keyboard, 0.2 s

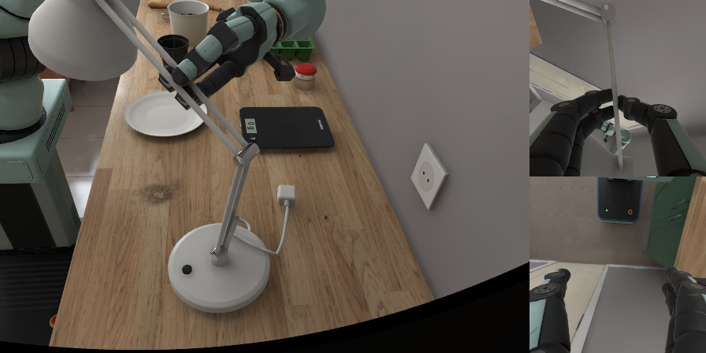R -643 249 303, 0 100 0, 99 0 12, 152, tips 0 -92 177, 15 90 178, -15 90 178. L -80 256 453, -52 1 -85, 45 -84 -28, 0, tips 0 6 175, 15 -12 173, -15 -12 172. Camera 620, 5 67 74, 100 -7 0

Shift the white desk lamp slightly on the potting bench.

L> a1 s5 q1
